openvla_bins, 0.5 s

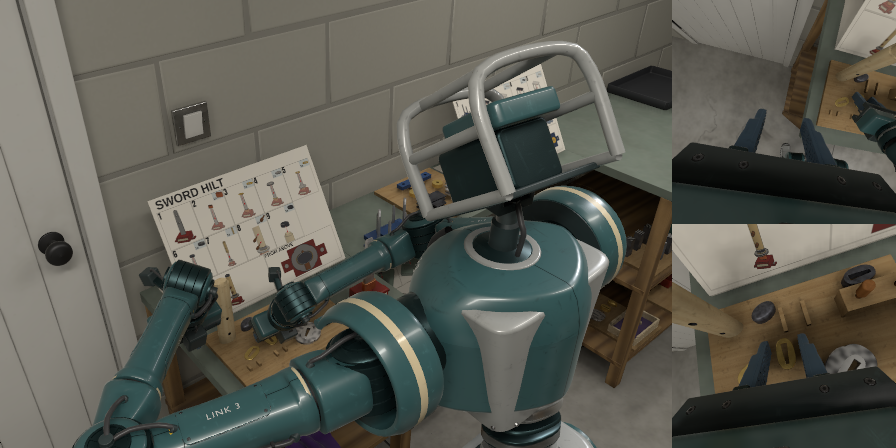R -144 230 1379, -33 41 85, 82 -32 47, 38. L -266 215 1116, -23 60 76, 78 -35 51, 48. Base. Camera 1791, -1 -84 -55

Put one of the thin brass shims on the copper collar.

128 128 128 127 128 128 0 128 128 128 128 128 128 111 128 128 128
